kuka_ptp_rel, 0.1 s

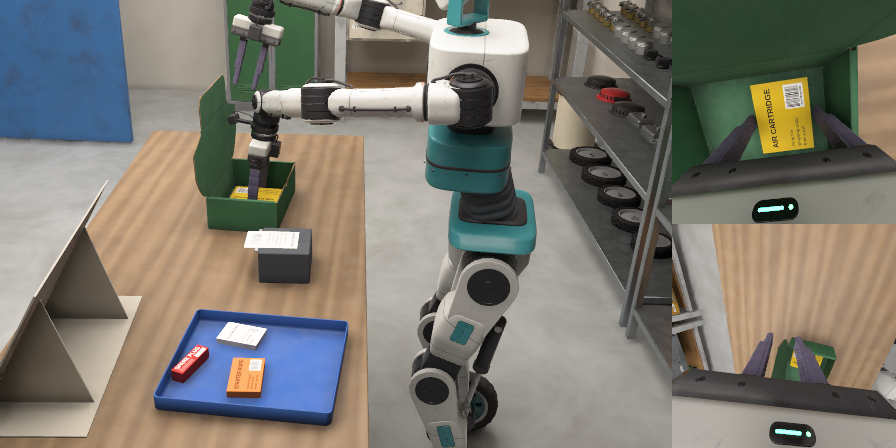R joints 98 27 -79 59 -93 91 -62, 647 -201 264, 24 11 -97, -97 -5 -24, 40. L joints 85 -1 -106 55 -92 70 -119, 572 -11 18, 14 0 -99, 6 -100 0, 107. Torso joints 386. Base. Camera 58 1769 868, 15 -88 -45, -98 -18 2

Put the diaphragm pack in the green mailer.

R: PTP_REL {A1 0.00, A2 0.02, A3 0.00, A4 0.05, A5 0.00, A6 0.00, A7 0.03}
L: PTP_REL {A1 0.69, A2 0.26, A3 0.28, A4 0.64, A5 0.25, A6 0.56, A7 0.19}
